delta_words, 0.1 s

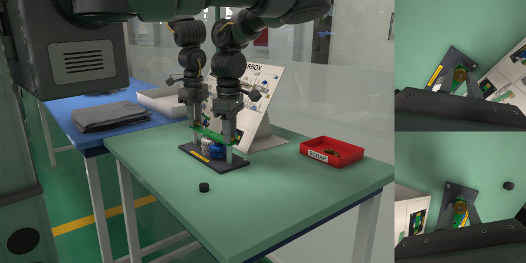R 79 325 858, 0 100 0, -47 0 -88, 28. L -23 324 1019, 0 100 0, 58 0 81, 29. Base. Camera 1220, -2 33 94, 100 5 0

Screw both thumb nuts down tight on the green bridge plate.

R left 2 cw 25 close 28 L left 1 cw 25 close 28
